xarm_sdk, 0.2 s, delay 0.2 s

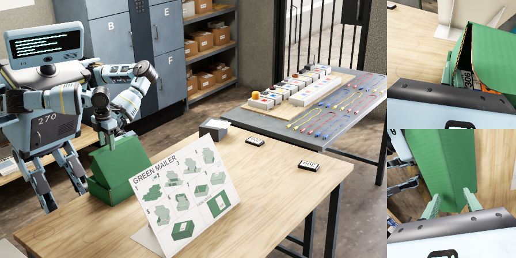R 585 -38 218, -3 0 -100, 100 1 -3, 56. L 586 111 107, 92 1 -39, 1 -100 -1, 2. Base. Camera 1947 -868 1021, -65 63 -44, 71 70 -5
right.set_servo_cartesian([585.3, -38.4, 218.0, -178.3, 0.0, 90.6])
right.set_gripper_position(435)
left.set_servo_cartesian([586.1, 111.4, 106.9, -179.2, -66.8, 0.1])
left.set_gripper_position(19)
base.move(0.0, 0.0, 0.0)

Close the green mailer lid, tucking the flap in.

right.set_servo_cartesian([581.7, -39.3, 185.9, -180.3, 0.2, 90.6])
right.set_gripper_position(389)
left.set_servo_cartesian([586.5, 111.4, 105.8, -178.9, -66.5, -0.1])
left.set_gripper_position(0)
base.move(0.1, 0.1, 0.0)
